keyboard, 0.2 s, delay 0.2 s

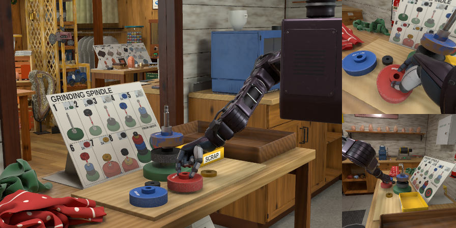R 35 408 1382, -30 87 -40, -80 0 60, 16, tips 12 20 104, 13 60 105, 6 38 53, -8 36 47, -18 35 42. Base. Camera 1325, 0 17 99, 100 2 0

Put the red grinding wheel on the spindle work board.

> x14 thumb -4 -26 15 index -5 26 16
